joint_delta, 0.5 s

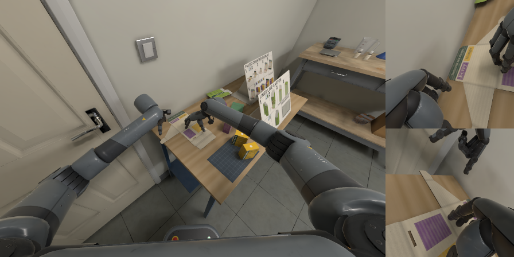R joints 56 29 -56 65 83 -53 -37, 663 -42 41, 0 0 -100, 35 94 0, 96, tips 17 -10 123, 29 103 125, 6 103 125, -18 103 121. L joints 37 37 -40 96 32 -79 48, 632 150 103, -15 -2 -99, -99 -1 15, 71, tips 17 13 122, 29 -104 124, 6 -44 75, -13 -40 67. Torso joints 686. Base. Camera 128 -4 639, 66 -3 -75, -4 -100 0

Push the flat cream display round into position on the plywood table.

R493471498449503516464499t500501501i500500500m500500500r500500500 L501499500497501501499501t500500500i500498500m500500500r500500500 B500500500
